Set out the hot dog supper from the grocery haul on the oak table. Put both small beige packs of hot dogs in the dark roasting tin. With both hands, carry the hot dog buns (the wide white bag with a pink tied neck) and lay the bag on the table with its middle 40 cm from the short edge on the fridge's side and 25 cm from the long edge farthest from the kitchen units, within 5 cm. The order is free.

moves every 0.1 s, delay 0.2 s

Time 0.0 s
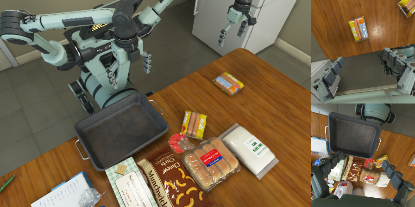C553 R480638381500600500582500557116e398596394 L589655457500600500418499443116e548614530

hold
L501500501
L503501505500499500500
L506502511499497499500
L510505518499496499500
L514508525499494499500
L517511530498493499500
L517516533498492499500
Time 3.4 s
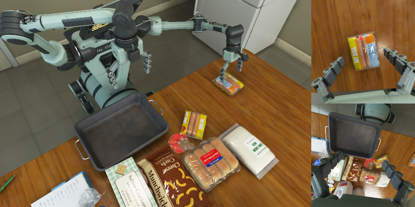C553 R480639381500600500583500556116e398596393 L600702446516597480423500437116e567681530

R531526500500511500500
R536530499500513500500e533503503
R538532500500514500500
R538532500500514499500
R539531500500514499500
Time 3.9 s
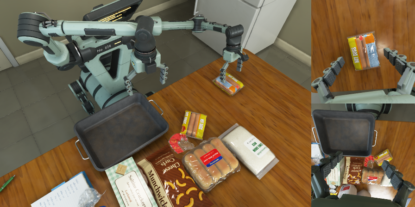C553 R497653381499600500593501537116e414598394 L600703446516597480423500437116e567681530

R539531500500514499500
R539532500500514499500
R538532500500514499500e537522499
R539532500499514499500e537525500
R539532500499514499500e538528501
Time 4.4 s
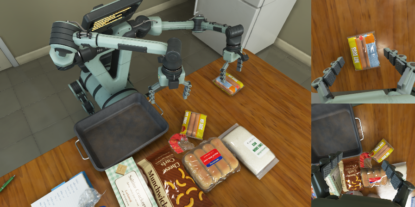C553 R521672380500600500600500509116e435607394 L600703446517597480423500437116e567681530

R539532500500514499500e537533500
R537531500500514499500e535537499
R531528499500515499500e530533502
R525527500500514499500e524531502
R520533499499510499500e519530499
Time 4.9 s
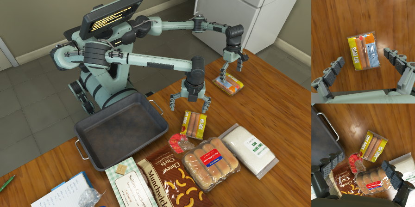C553 R540689380500600500598501481116e455626394 L600703446517597480423500437116e567681530

R515536499499507500500
R509530500500505500500
R504520500500503499500e501513493
R500508499
hold
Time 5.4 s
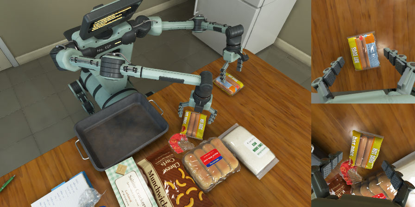C553 R545704380499600500596501471116e462639394 L601703446516597480423500437116e567681530

hold
R500500500
R500504500 L500504499
R501512500500501500500 L501513498
R501520499500502500500 L501522498
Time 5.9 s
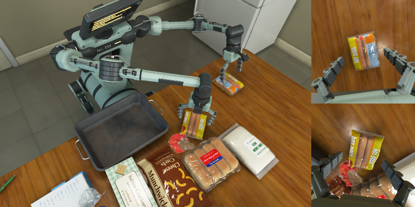C553 R545704380500600500596500471116e461639393 L600703445516597480423500437116e566681531

R501524499 L500525498500499500500
R500523499 L500524499
R500521500 L500522500
R500515500 L500518500
R500508501 L500509500
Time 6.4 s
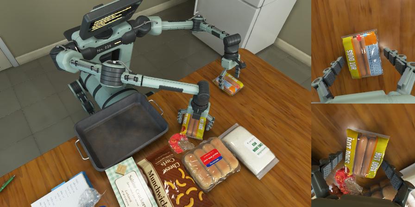C553 R546716380500600500595500469116e462644391 L601716445517597480423500436116e565683534

hold
R500499500
R500499500500500500472 L500499500500500500472
hold
L500500500
hold
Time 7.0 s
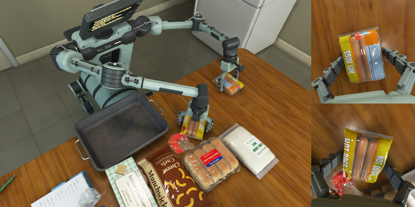C553 R546718380500600500595500469116e462645391 L601718445517597480423500436116e565683534

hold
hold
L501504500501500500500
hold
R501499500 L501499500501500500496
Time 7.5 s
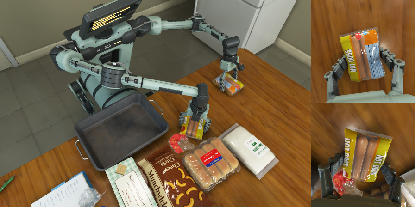C553 R546717380500600500595500469092e462645391 L601717445517596479423499436091e565683534

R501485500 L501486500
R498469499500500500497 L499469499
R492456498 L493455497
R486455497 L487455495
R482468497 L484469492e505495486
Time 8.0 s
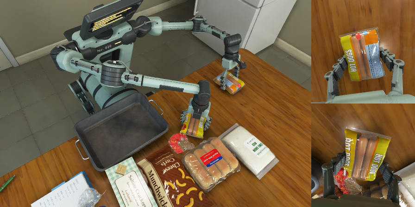C553 R545709379500600500595500469095e460639391 L600708444516597480423500436094e567682530

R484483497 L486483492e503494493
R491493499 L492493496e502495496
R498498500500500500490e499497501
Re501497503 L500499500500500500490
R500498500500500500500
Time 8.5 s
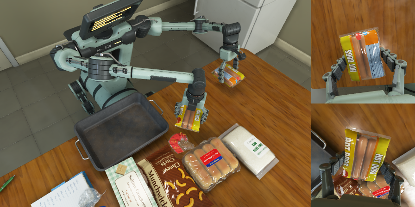C553 R538697378500600500595500469095e454632388 L594697441517597481423500436095e568680525

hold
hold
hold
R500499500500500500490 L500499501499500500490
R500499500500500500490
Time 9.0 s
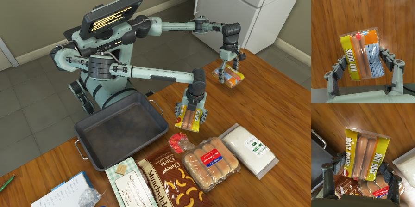C553 R538697378500600500595500469088e454632389 L594697441517597481423500436088e568680525

R499499501500500500490 L499499500500500500505
L499498500
R500498500
R500498500500500500505
R500499500500500500506 L500499500500500500497
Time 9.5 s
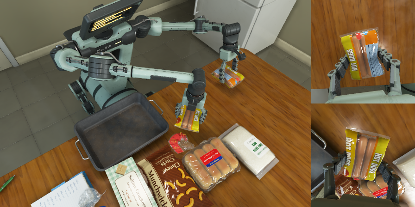C553 R538697378500600500595500469083e454632389 L594697441517597480423500436087e568680526

hold
hold
R486495498500503500500
R471490495500506500500
R458487491500507500500
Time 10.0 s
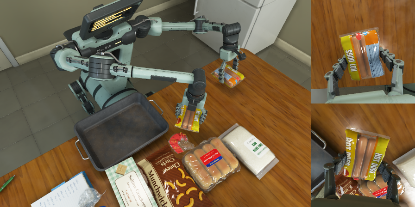C553 R536697378500600500595500467090e452630388 L594697441516597480423500436089e568680525

R451488491500508500500 L497498500
R447491490501511500500e450477483 L488495494e501496497
R447494490501513500500e450480487 L476491487e503493492
R446497490501513501500e451484489 L464488481500501500500e504490487
R446498490500512501500e451488491 L457489478e505487483
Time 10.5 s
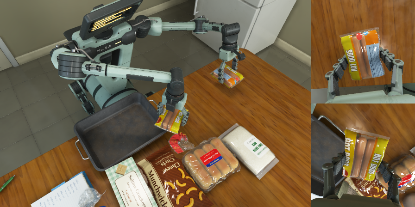C553 R513692374501600500588499453090e426618378 L591696439516597480423500436089e569678524

R446498490500511501500e450491494 L454491476500501500500e505485480
R445498490501511501500e450494496 L453494476500502500500e504486477
R445499490501512501500e449498496 L452496475e504484476
R446499490500512501500e447508492 L452498475e503484473
R446499489500511501500e446519490 L452499475499501501500e502484470
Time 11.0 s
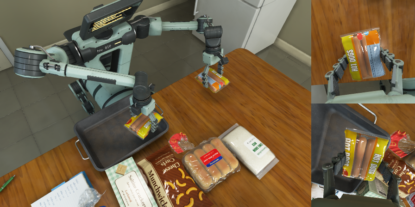C553 R483692368501600500575499434090e397613375 L566692427517597480422501438089e571670512

R447501489501511501500e447522493 L453499475499502501500e500482468
R454506491501511501500e456522496 L453498476e498482465
R464513493500510501500e466524495 L453498476500501500500e496481462
R475522495e478523494 L453499475e493480460
R484529497 L453499475500502501500e490485457
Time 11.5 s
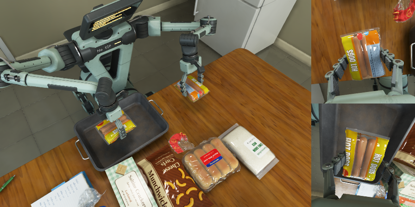C553 R455695363501600500558499419090e370625371 L537692412516597480421501439089e570661492

R491533498500500501500e495521491 L454499476e487488459
R497533499e500522490 L457499478499501501500e486481464
R499529500 L466498482499501500500e488484473
R500523501500500500525 L477498489e490491480
R500513501 L488498495e495497490
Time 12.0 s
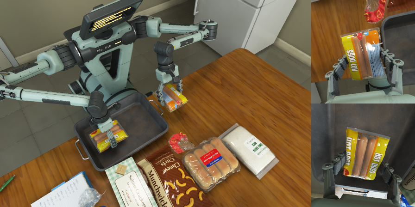C553 R450712362500600500558500418090e366636367 L515692401516597480420501440089e563651471

L497499498e500500499
Le501500502
hold
hold
hold
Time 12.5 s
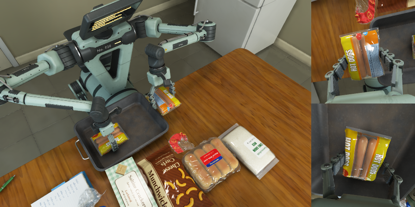C553 R450716362500600500557500418099e367637366 L510692398516597479419500441089e562650468

hold
hold
R500500500
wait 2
R500487500
R500473500
R502461499
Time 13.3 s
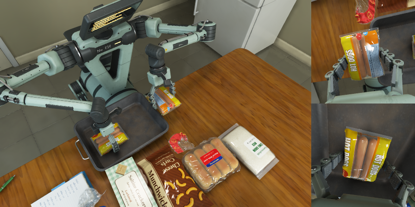C553 R450716362500600500557500418115e367637367 L511692398516597479419500441089e562650468

R506456496500500500488
R516459491500500498500e510483504
R526465486499500494464e515485502 L498499499
R535476481499500491500e517492498 L489499495
R541485477499500488460e518499495 L478499489500501500500
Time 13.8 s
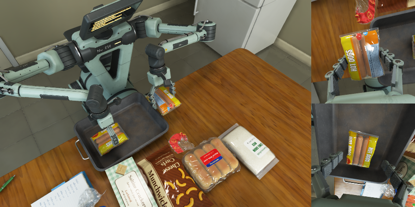C553 R457693359505600500557497418107e369629369 L510692398516597479419500441089e561650468

R544490476499499487463e520502494 L467499482
R544492475499499488460e522503493 L460499479
R545493475498500488471e523503493 L457499478499501501500
R545493475498500488461e523505494 L458501478499502501500
R545494475498499487500e522508494 L464509482
